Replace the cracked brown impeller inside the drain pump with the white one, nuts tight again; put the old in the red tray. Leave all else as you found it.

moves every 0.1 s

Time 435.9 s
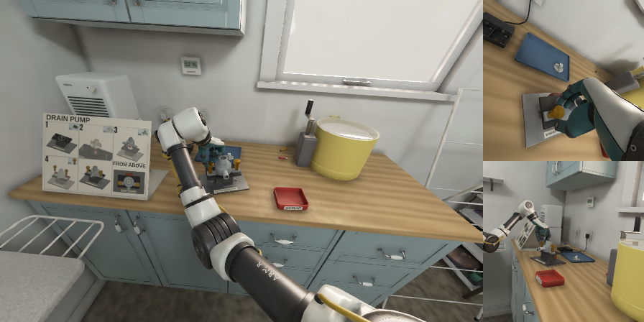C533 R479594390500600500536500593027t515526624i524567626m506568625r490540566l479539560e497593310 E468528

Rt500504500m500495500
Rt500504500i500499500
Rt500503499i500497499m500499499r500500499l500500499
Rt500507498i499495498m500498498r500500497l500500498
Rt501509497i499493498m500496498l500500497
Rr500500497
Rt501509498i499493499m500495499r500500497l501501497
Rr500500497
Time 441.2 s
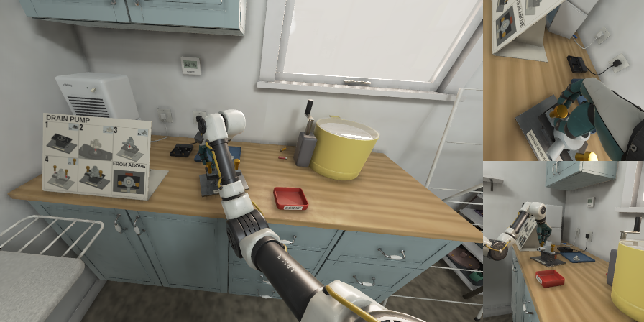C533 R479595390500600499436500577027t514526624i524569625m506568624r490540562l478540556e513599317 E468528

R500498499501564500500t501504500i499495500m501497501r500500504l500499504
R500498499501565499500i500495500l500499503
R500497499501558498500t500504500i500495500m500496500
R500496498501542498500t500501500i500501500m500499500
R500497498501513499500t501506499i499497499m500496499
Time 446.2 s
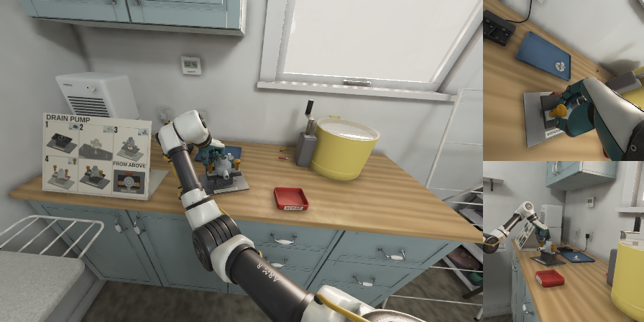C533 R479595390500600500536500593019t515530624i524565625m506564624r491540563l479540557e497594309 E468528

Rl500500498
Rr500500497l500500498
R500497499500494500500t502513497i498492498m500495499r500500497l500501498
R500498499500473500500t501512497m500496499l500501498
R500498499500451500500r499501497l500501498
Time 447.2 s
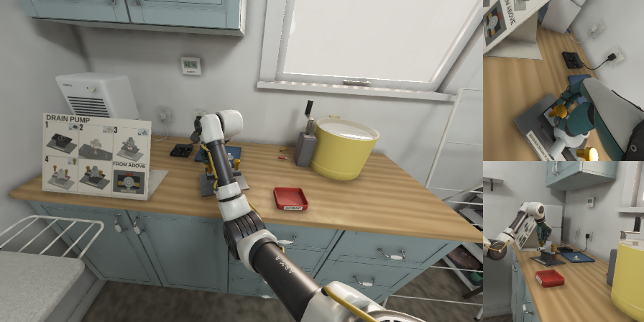C533 R479595391501600500435501576019t516530624i524565625m506564625r490541557l478542551e515598319 E468528

R499498498500436501500t501515496i498491498m500495498
R500497498500450501500t500506498i499497499m500498499r500499500
R499497497500469501500t500499500i500501500m500501500
R499498497499506501500t500497500i500503500m500503500
R500498498499538501500t500496500i500504500m500504500
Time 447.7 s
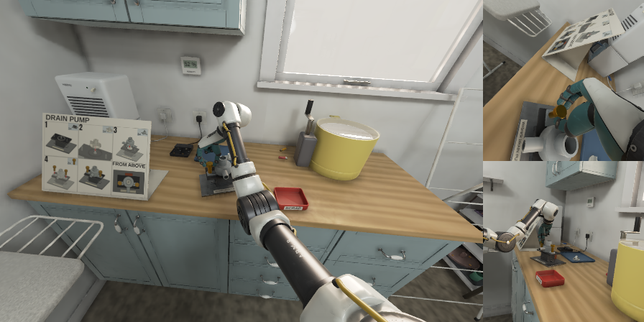C533 R479595390500600500401500513023t515527624i524566626m506566625r490541556l478542551e521588326 E468528

R500499498500557500500
R499498498500562500500r500500501l500499501
R499498498500564500500m500501500r500498503l501498503
R499498499500563500500t500501501i500498500m501500501r500499506l501497507
R499499499500565499500t500504501i500494500m501496501r500499509l501498507
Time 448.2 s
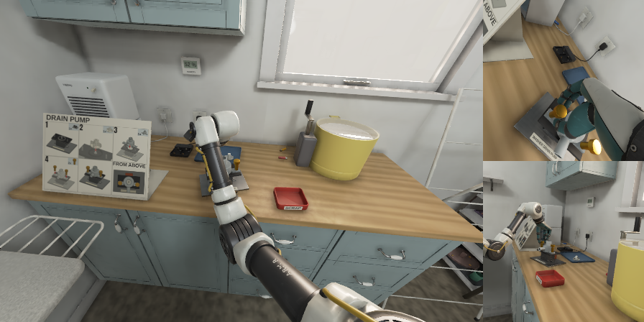C533 R479595390499600499458500591029t515525624i524569626m506569625r490540559l479540554e509599314 E468528

R500498498500565499500t500505500
R500497498501555498500t500506500i500494500m500494500
R500497498501537498500t500505499i499497499m500498499
R500498499501505499500t501512497i498493498m499495498r500501498l500501498
R500498499500469499500t503518494i498491497m499492496r500500497
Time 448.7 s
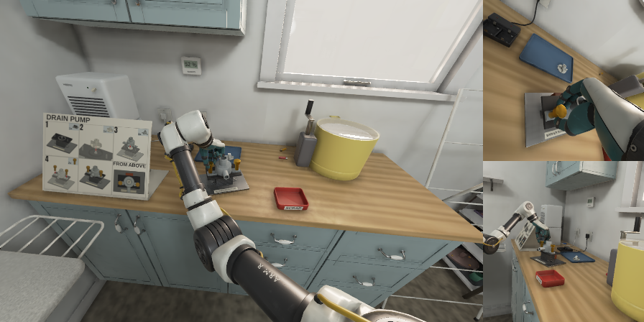C533 R479595390499600500528500596021t514529625i524565626m506565626r490540566l479539559e498595309 E468528

R500498499500445500500t503514495i499493497m500494497l501500497
R500498499500437500500t502515495i499491497m500494497r500500497l501500498
R500498499501436500500t501518494i498490497m500493497r500500497l501500498
R499497498501436500500t501519494i498489497r500500497l500500498
R499497498500436500500r500500497l500500498
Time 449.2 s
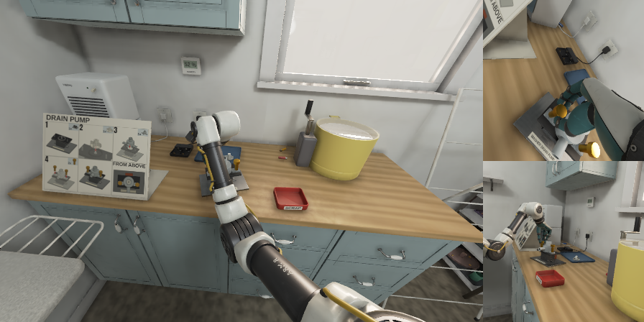C533 R479595391501600500435500576019t516530624i524565625m506564625r490540561l479540555e513599317 E468528

R499497498500434500500l500500498
R499497498500441501500t501511497i499494498m500496498r500500499l500500499
R500497497500459502500t500501500i500499500m500499500r500500501l500500501
R500497497500487501500t500498500i500502500m500502500
R499497497500523500500t500496500i500504500m500504500
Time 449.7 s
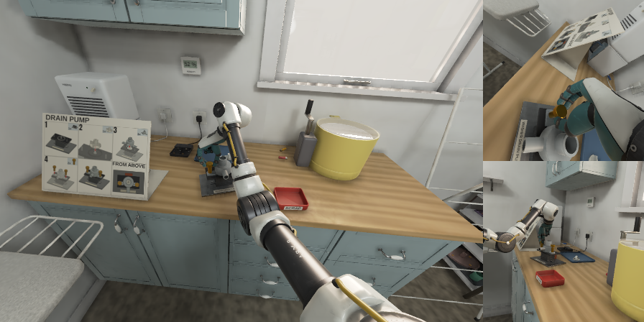C533 R479595390500600500400500509022t515528624i524566626m506565625r490540560l479540554e521588326 E468528

R499498498500549500500i500504500
R499498498500561501500
R500498499500563501500m500502500r500500502l500500502
R500499499500564500500t500499500r500501503
R500499499500564499500t500505500i500495500m501496500r500501505l500499505
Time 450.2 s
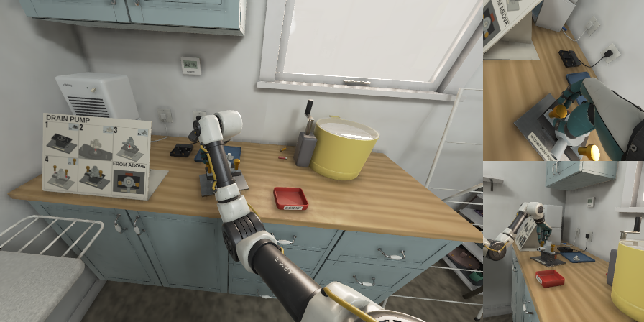C533 R479595391499600499448500586029t515525624i524570626m506569625r490540562l478540556e511599316 E468528

R499498498500565499500m501496501
R499497498501562499500i500494500
R499497498501546499500t500499500i500499500m500498500
Rt501507498i499496499m499496498r500500499l500500499
R501498499500487499500t502514496i498493498m499492497r500500497l501500497
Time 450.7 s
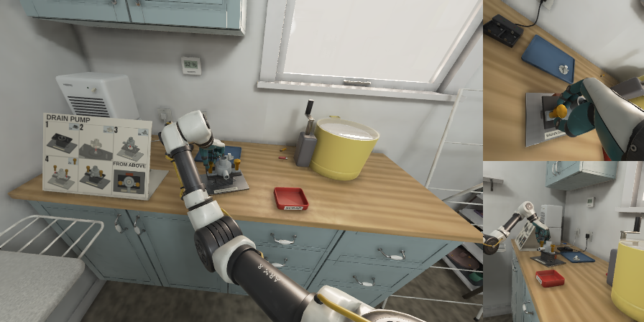C533 R479595390499600500529500596023t514528624i524565626m507566626r490541566l478539560e498595309 E468528

R501498499500456499500t503520494i498490497m499490496
R501498499500439500500t502519494r500500497l501501497
R500497499501436500500i499489497r499500497l501501497
R500497499501436500500t500519494
R499497498501436500500t499519494r500500497l500500498
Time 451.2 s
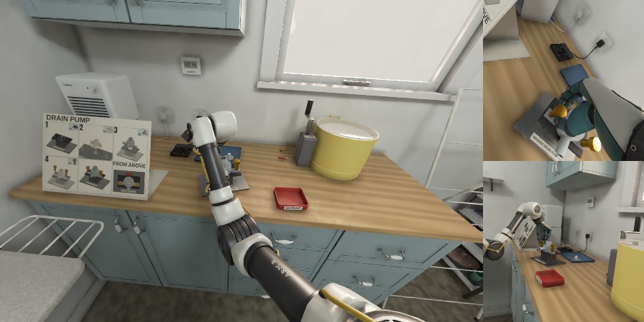C533 R479595391500600500444500583019t516530624i524565626m506564625r490541561l479540555e512599316 E468528

R499497498500435500500r500501497l500500498
R499497498500436501500t500515496i499492498m500493498r500500498
R500497498500449501500t501506498i499497499m500497499r500500501l501500500
R500497498500470502500t501499500i500501500m500501500l500500501
R499498498500506501500t501497500i500503500m500503500
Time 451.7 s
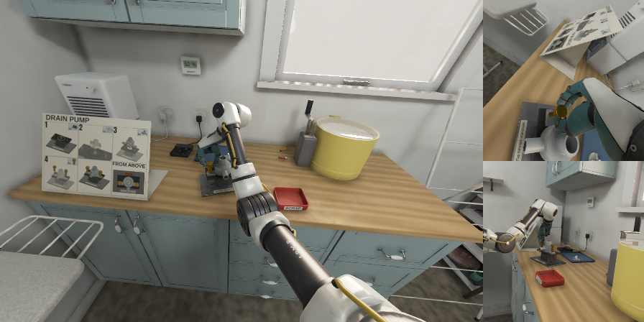C533 R479595390500600500400500508021t516528624i524565626m505565625r490541560l479540554e521587326 E468528

R500498498500538500500t500497500i500505500m500504500l500500501
R500498497500557500500
R499497498500562500500m500502500r500500501l501500501
R499498499500564500500t500499500r500500502l500500502
R499498499500564500500t499501500i500498500m501499500r500500504l500499504
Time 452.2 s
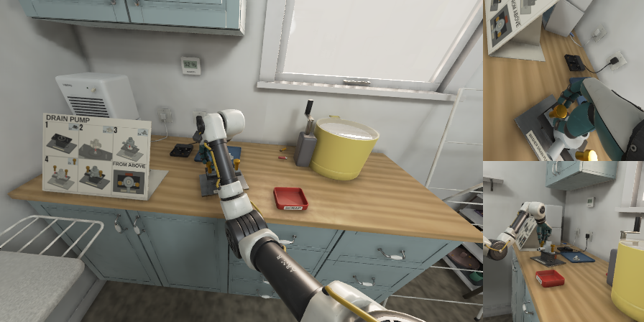C533 R479595390500600499440500580029t516525624i524570626m506569625r490541561l479540555e513599317 E468528

R500499499500565500500t499504500i500494500m501495500r500500505l500499504
R500498499500565499500
R499497499501555498500t500504500i500494500m500495500
R499497498501537498500t501500500i499498500m500499500
R500498498501504499500t502508498i499495498m500496498r500500499l500501499
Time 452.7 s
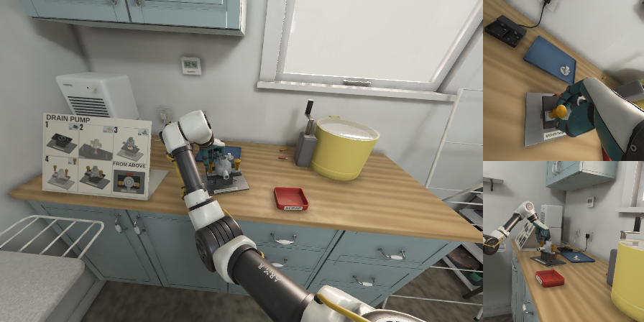C533 R479595391499600500529500596022t514527624i524565626m507565626r490541566l479539559e498595309 E468528

R501498498500469499500t503516495i498493497m499492496r500500497l501500497
R501498498500445500500t502517495i499492497
R500497499500438500500t500513496i499493498m500494497r500500497l501501497
R500497499501436500500t499515495i499491497m500493497r500500497l501501497
R499497499501436500500t499517495i498490497m500492497
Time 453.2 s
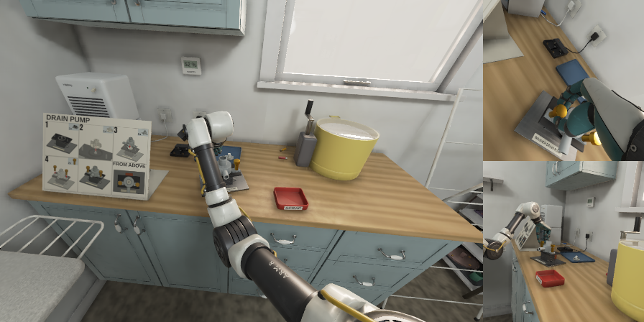C533 R479595391500600500453501588020t516529624i524565625m506564625r490541562l479540556e510599315 E468528

R499497498500436500500r500500497l500500498
R499497498500434500500r499500497l500500498
R500497498500441501500t500510498i500495499m500495499r500500499l500500499
R500497498500459502500t501501500i500499500m500499500r500500501l500500501
R500497498500487502500t501498500i500502500m500502500
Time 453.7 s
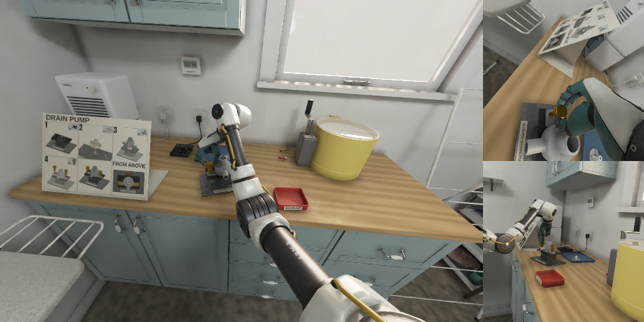C533 R479595390501600501401500511021t516529624i524565625m506565625r491540559l479540553e521588326 E468528

R500498498500523501500t500497500i500503500m500503500
R500498498500549500500r500500501
R499498498500561500500
R499498498500563500500t500499500i500501500m500502500r500500501l501500501
R499498499500564500500t500499500i500501500r500500502l500500502
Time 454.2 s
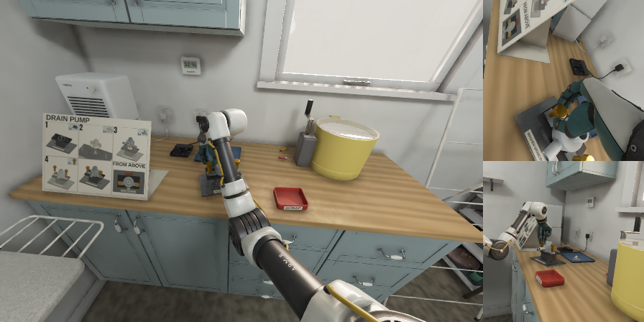C533 R479595390500600500424500565027t516526624i524568625m506568625r491540561l479540555e515598318 E468528

R499498499500564500500t499504500i500495500m500495500r499500505l500499505
R500498499500564499500i500495500m500495500
R500498498500562499500i500495500m500495500
R499497498501546498500t501503499i499498499m500499499
R499497498501529498500t502510497i499495498m500496498r500500498l500501498
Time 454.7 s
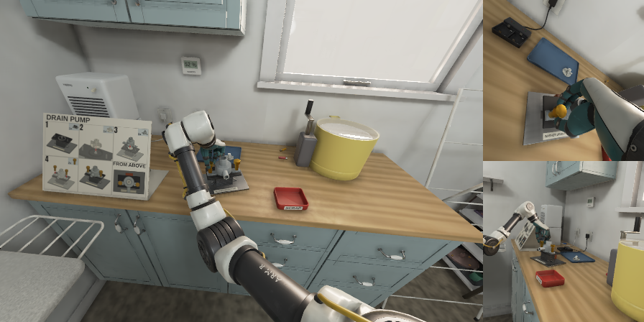C533 R479595390499600500519501598022t514528624i524566626m506565626r490540566l479539560e499596309 E468528

R500497499500513499500t503517495i498491497m500492496r500500497l501500497
Rt503519494i499490497l501501497
R500497499m500492497r500500497l501501497
Rr500500497
Rt504519494l500500498
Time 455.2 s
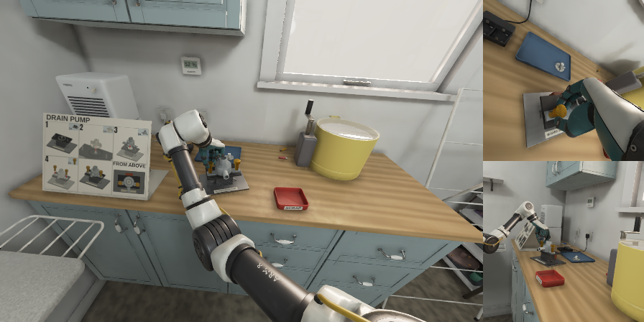C533 R479595390500600500535500593020t514529624i524564625m506564625r490540562l479540555e497594309 E468528

R500497499500485500500i498490497r500500497l500500498
R500498499500461500500
R500498499500443500500r500501497l500501498
R499497499501437500500
R499497499501436500500
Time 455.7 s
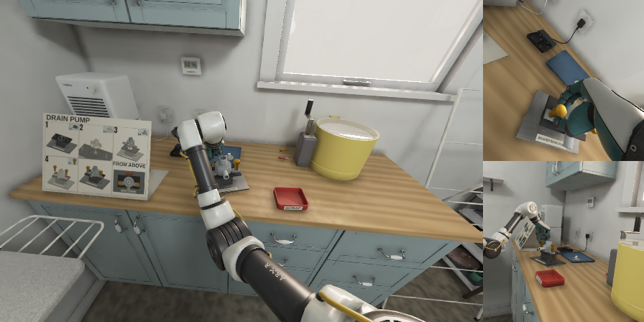C533 R479595391500600500473501596019t516529624i524565625m506563625r490541558l478541553e506599313 E468528

R499497498500436500500t501519494r500501498l500501498
R499497498500436500500
R499498497499435501500
R499497497499443501500t501510498i499494499m500496499
R500497497499459502500t501501500i500499500m500499500r500500501l500500501
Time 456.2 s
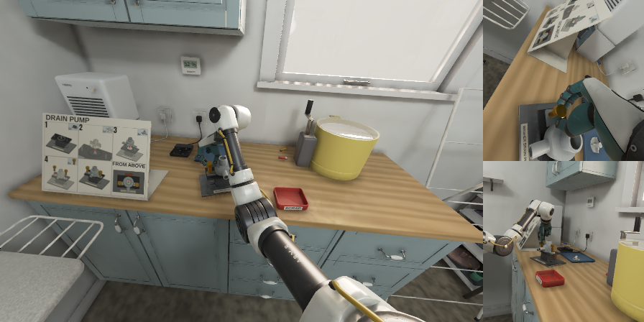C533 R479595390501600500403501523020t516529624i524565625m506563625r490542556l478542551e521590325 E468528

R500497497500487501500t501498500i500502500m500502500
R500498497500523500500t500496500i500504500m500504500
R500499497500550500500
R499499497500562500500
R499499498500563500500m500501500r500499501l500499501
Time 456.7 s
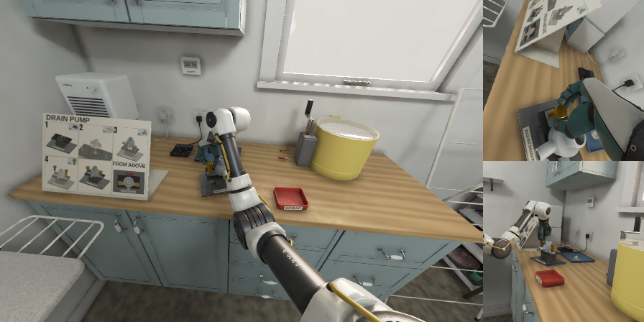C533 R479594390500600500418500557028t516525624i524569626m506568625r490542557l478542552e518596321 E468528

R499499499500564500500
R500499499500564500500t499505500i500494500m500495500r500499509l501497508
R500498499500565499500m500495500
R500498499500562499500i500494500l501499506
R499497498501546498500t500501500i499498500m500499500
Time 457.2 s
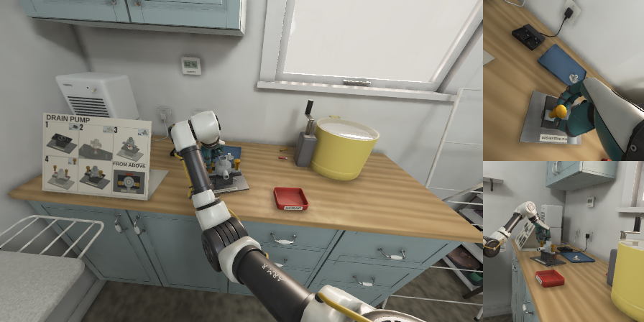C533 R479595391499600499510501599022t514527624i524565626m506565626r490540566l478539559e501597310 E468528

R500498498501523499500t502508498i499495498m500496498r500500499l500501499
R500498498500486499500t503516495i498492497m500493497r500500497l501500497
R500498498500456499500t504520494i498490497m500490496l501500497
R500498499500439499500t503519494r500500497l501501497
R500498499500437500500i499489496r500500497l501500497
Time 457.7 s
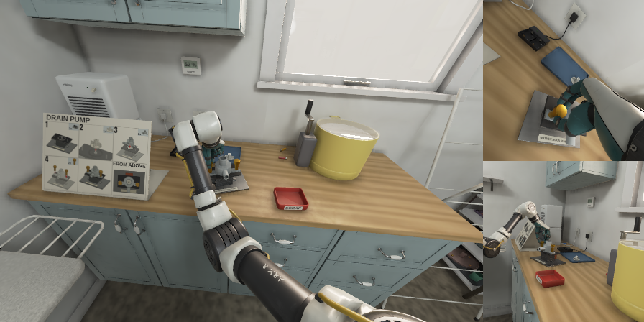C533 R479595391500600500483500599020t516529624i523565626m506563625r490540563l479539557e504599312 E468528

R499498499500436500500t500519494l500500498
R499498498500436500500r500500497l500500498
R499498498500435501500
R499497498500437501500t500515495i498492498m499493497l500500498
R500497497500450501500t501506498i499497499m500497499r500500501l501500500
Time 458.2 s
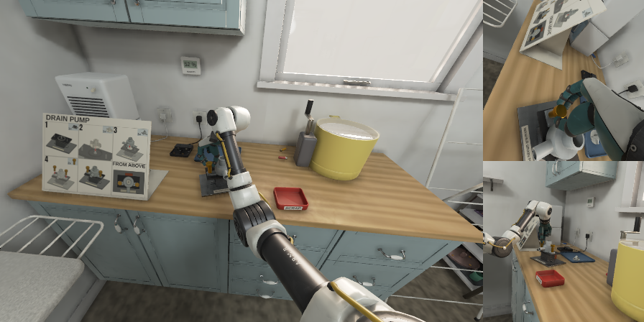C533 R479595391501600500405501532019t516529624i524564625m506563625r490540559l479540554e520592324 E468528

R500497497499470501500t500499500i500501500m500501500l500500501
R500498497499506501500t500497500i501503500m501503500
R500498497500538500500t500496500i501504500m500504500
R500498497500558500500i500503500
R499497498500562501500t501499500
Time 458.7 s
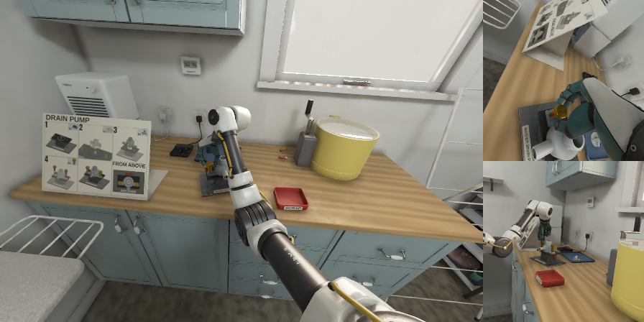C533 R479594390500600500412500548028t515525624i525569625m506568625r490540561l479540555e519595322 E468528

R499498500500563500500
R499499500500563499500t499500500i499499500m500499500r500500502l500499502
R499499499500565499500t499504500i499496500m500495500r500500505l500499505
R500498498500566499500
R500497498501555499500i500496500m500495500
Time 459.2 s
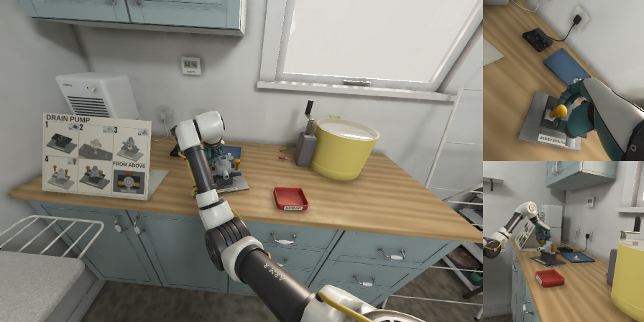C533 R479595390499600499500501600023t515527624i524566625m506565626r490540565l478539559e502598311 E468528

R499497498501538498500t500500501i500501500m500501500
R500498499501505499500t501506499i500497499m500496498l501501500
R500498499500469499500t502514496i499494498m500493497r500500497l501501498
R501498499500444500500t502519494i499490497m500490496
R500498499500437500500l501500497
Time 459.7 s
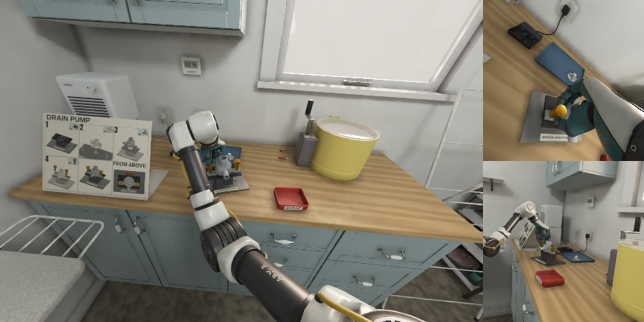C533 R479595391500600499494501600020t516529624i524565625m506564625r490540564l479540558e503598311 E468528

R500498499501436500500t500518494i499490497m500490496r500500497
R499497498501436500500i498491498l500500498
R499497498500435500500m499490497r500500497l500500498
R499497498500435500500r500500497l500500498
R500497498500443501500t500510497i500495498m500495498r500500499l500500499
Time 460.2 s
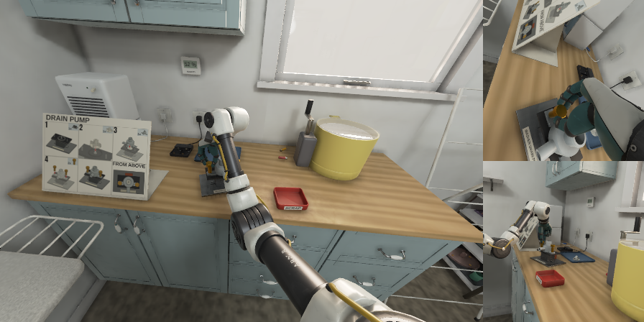C533 R479595390501600500409501542020t516529624i523565625m506563625r491540560l479540555e519594323 E468528

R500497498500458502500t500501500i501500500m501500500r500500501l500500501
R500497498499487501500t500498500i501502500m501502500
R500498497499522500500t500497500i500504500m500504500
R500498497500549500500
R499498497500561500500
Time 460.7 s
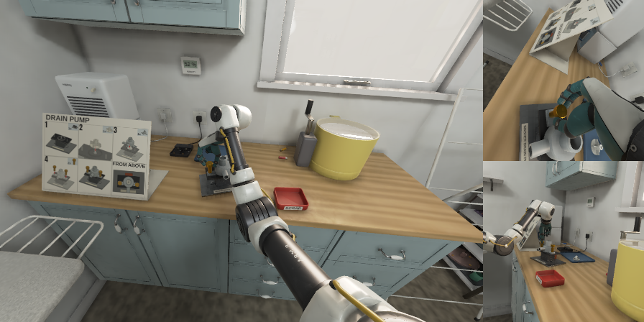C533 R479594390500600500408500539027t516526624i524568625m506568625r491540561l479540555e520593323 E468528

R499498499500563500500t500499500i499500500m500502500r500500501
R499499499500563500500i500499500
R499499499501564499500t499504500i500497500m500495500r499500505l500499504
R500498499500565499500i500497501m500495500
R499497499500562499500i500497501m500495500
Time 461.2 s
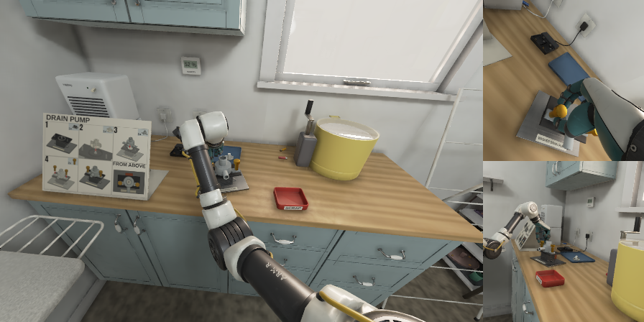C533 R479595390499600499490501600023t515528624i524567625m506566626r490540565l479539559e503598311 E468528

R499497499501546499500t500499500i500496500m500500499
Rt501504499i499498499m500498499
R500498498500486499500t502512497i499495498m500494497r500501498l501501498
R500498498500455499500t503520495i499493498m499490497r500500497
R501498499500439499500t502517495m500492497l501501497
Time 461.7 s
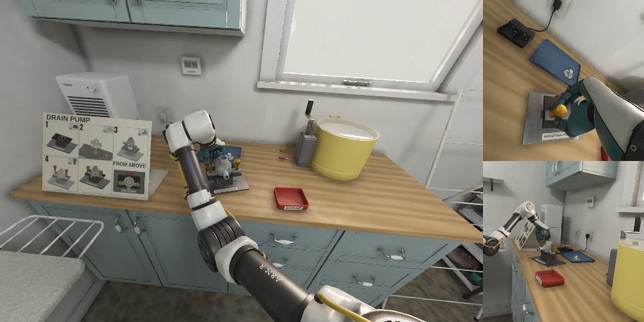C533 R479595390499600499504501600020t516529624i524565625m506564625r490540564l479539558e501597310 E468528

R500498499501436500500t501518494i499491497m500491497r500500497
R499498499500436500500r500500497l501500498
R499498498500436500500t500518494l500500498
R499498498500435500500r500500497l500500498
R499498498500436501500t500514496i499493498m499493497
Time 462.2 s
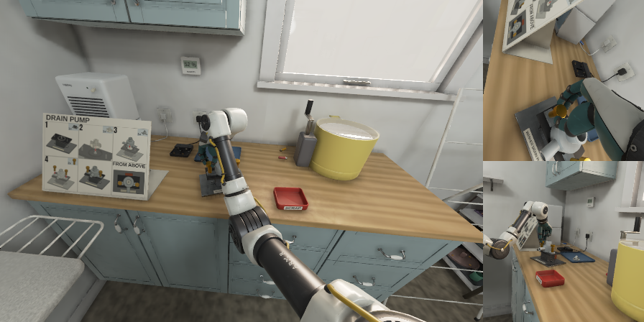C533 R479594391501600500414501552019t516530624i524565625m507564625r490540560l479540555e518595321 E468528

R500497498500450501500t500506498i499497499m500497499r500501500l501500500
R500497497499469501500t500499500i500501500m500501500r500500502l501500501
R499498497500505501500t500497500i500503500m501503500
R500498498500538501500t500497500i500504500m500504500l500500501
R500498498500558500500i500503500
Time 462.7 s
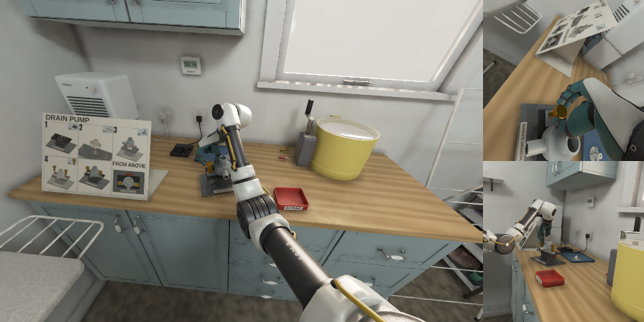C533 R479595390500600500404500529026t515526624i524568625m507567625r490540561l479540555e521592324 E468528

R499497498500563500500i500501500
R499498499500564500500t500499500m500501500r500500502l500500502
R499499499500564500500t500500501m500499500r500500504l500499504
R500499499500564499500t500504500i500496500m500496500r500500504
R500498498500565499500
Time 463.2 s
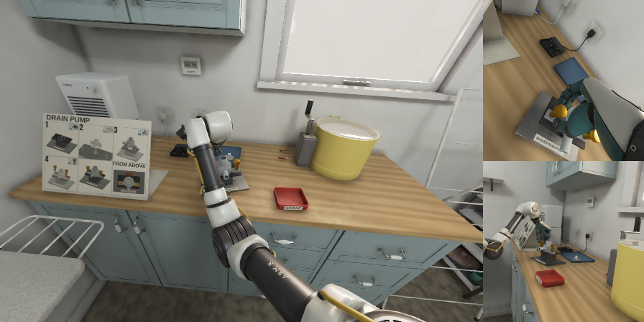C533 R479595390499600499478501598027t515526624i524568625m506567625r490540565l478539559e505599312 E468528

R500496498501555499500t500505500m500496500
R499497499501538499500t499500500i499501500m501500500
R500497499501521499500t501507498i499497499m500497498r500500499l501500499
Rt502515495i499494498m500493497r500500497l501500497
Rt503517495i499492498
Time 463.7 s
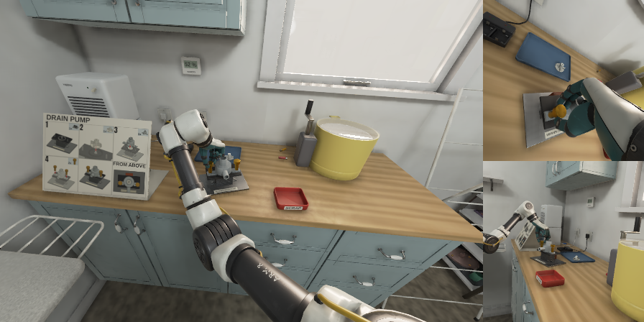C533 R479594390499600500536500593021t514529624i524566625m507564624r490540565l479539558e497594309 E468528

R499498499500500499500t503513497i499494499m499496499r500500497
Rt503514496i499494499m499495499r500500497l501501497
Rt503516495i499493498m499494498
R499498499500494500500t504518494i499492497r500500497
R499498499500473500500r500501497l500500498
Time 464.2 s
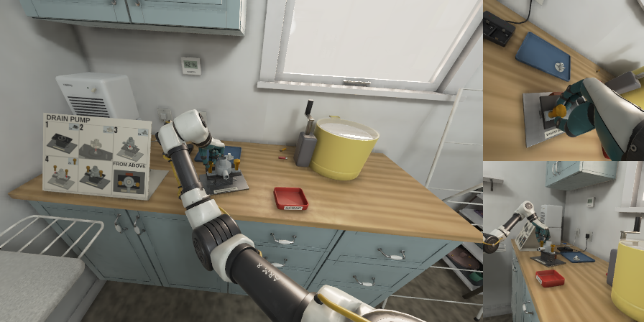C533 R479594390500600500534500594020t514529624i524565625m506563624r490540560l479540554e497594309 E468528

R500498500500451500500t504519494i499490497m500493497l500500498
R500498500500438500500t503519494r500501498
R499498499500435501500
R498498499500436501500i498490498m500494498r499501498l500501499
R498498498500436501500
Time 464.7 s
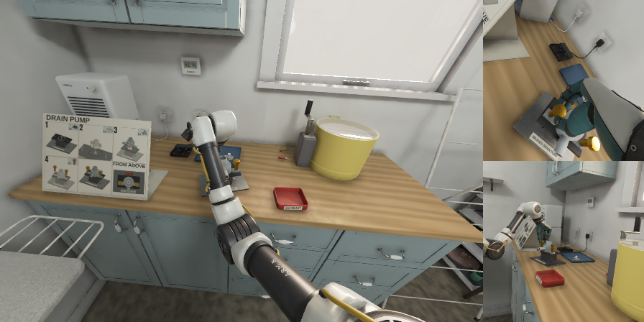C533 R479594391500600499444501583019t516529624i524565625m505563624r490541557l479540552e511599317 E468528

R498498498500435500500
R499498497500437501500t501516496i499492498m500495499r500501499
R499498497500450501500t501506498i500497499m500498499r500501500
R499498497500470502500t500499500i500501500m500501500r500500501
R499498497500506501500t501497500i500503500m500503500
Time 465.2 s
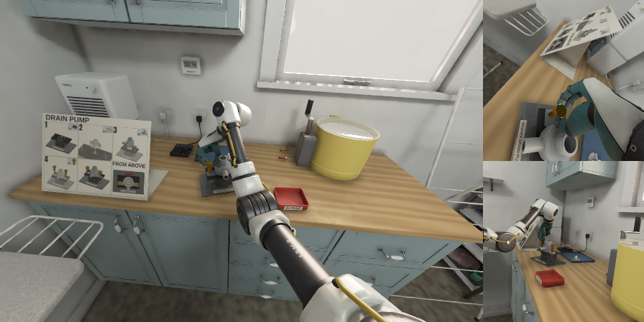C533 R479594390500600500400500508021t515528624i524566625m505563624r490542557l479541552e521586326 E468528

R500498497500538500500t501497500i500504500m500504500r500499500
R500498497500558500500t501498500
R499498498501563500500i500501500
R499498499501564500500
R500498499500564500500t499501500m501501501r500499504l500499504
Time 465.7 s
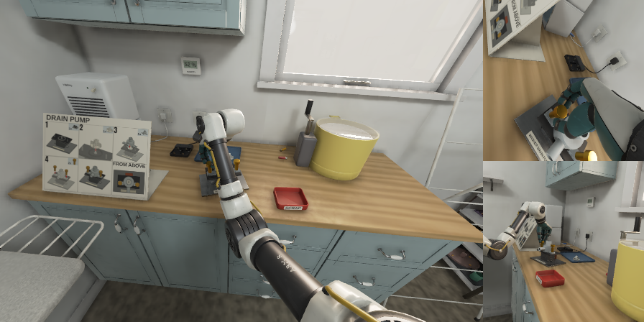C533 R479594391500600500439500579028t516525624i524569625m505567624r490541557l479541552e513599317 E468528

R500498499500565500500t499504500i500496500m501497501r500499509l500498508
R500498499500566499500
R500497498501556498500t500504500i500496500m500495500
R500497498501538498500t500499500i500496500m500499500
R500497499501505499500t501504499i500498500m500497499
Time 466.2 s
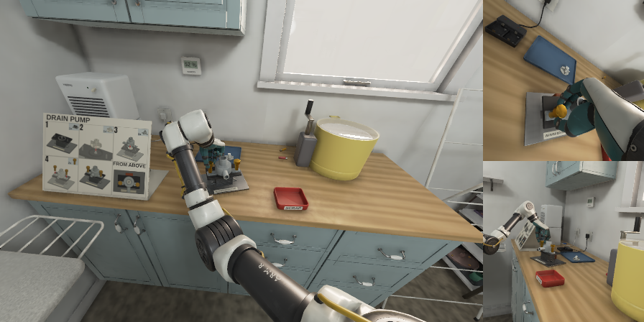C533 R479594391499600499528501596023t514527624i524566625m506565626r490540566l478539560e498594310 E468528

R500498499501469500500t502512497i499495498m500494497r500501498l501501498
R500498498501445500500t503520494i499493497m500491496r500500497
R500498498501437500500t502520494i499492497m500491496l501501497
R500497499501436500500r500500497
R499497499500436500500t500518495i498491498r500500497l501500498
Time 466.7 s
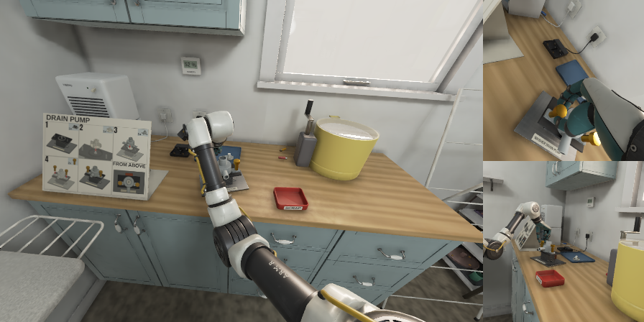C533 R479595391500600500452500588020t516530624i524565625m506564625r490540563l479540557e510599315 E468528

R499497499500436500500l500500498
R499497498500435500500r500500497l500500498
R500497498500442501500t500510497i500495498m500495498r500500499l500500499
R500497498500458502500t500501500i500499500m500499500r500500501l500500501
R500497498500487502500t501498500i500502500m500502500
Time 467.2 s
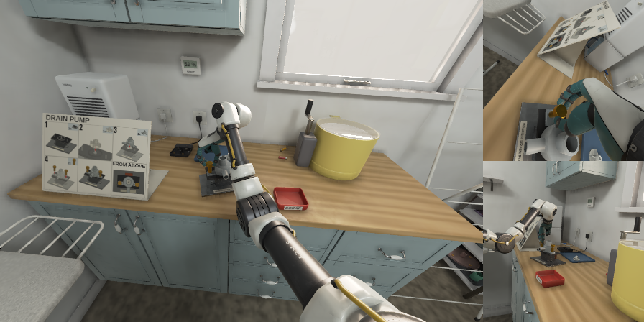C533 R479594390501600500401501516020t515529624i524565625m506564625r490540560l479540554e521587326 E468528

R500497498500523501500t500496500i500504500m500504500
R500498498500550500500
R499498497500561500500
R499498498500563500500m500502500r500500502l500500502
R499499499500563500500t500499500l501499502
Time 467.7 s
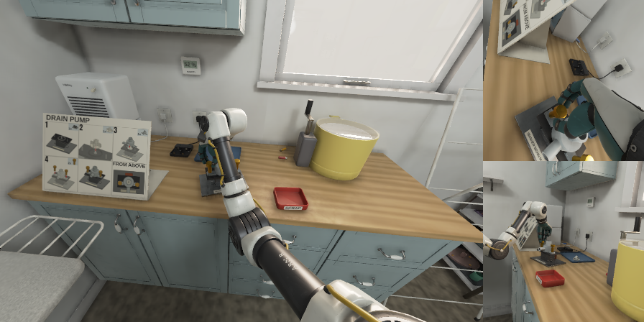C533 R479594390500600500431500573029t515525624i524569625m506568625r490540562l478540556e515598318 E468528

R499499499500564500500t500505500i500496500m500495500r500500505l500499504
R500498499500565499500m500495500
R500497498500562499500
R499497498501547498500t500499500i500496500m500496500
R499498499501523498500t501504499i499499500m500498499r500500499l501500499
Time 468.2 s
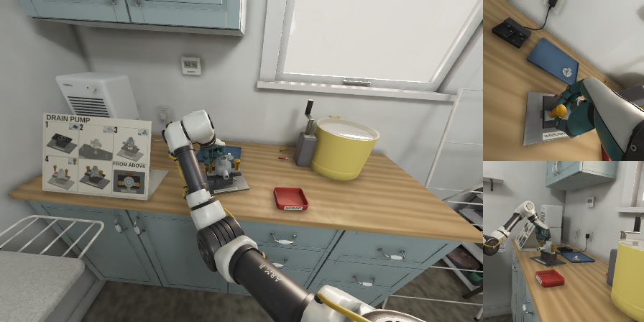C533 R479594391499600500524500597023t515527624i524566625m506565626r490540566l478539560e499595310 E468528

R500498499500486499500t502512497i499496499m500494498r500500497l501501498
R500498498500456500500t502520494i498493498m499491496l501500497
R501498499500440500500t502520494r500500497
R500498499501436500500i499491497m500491496r500500497l501500497
R500498499501436500500t500519494r500500497
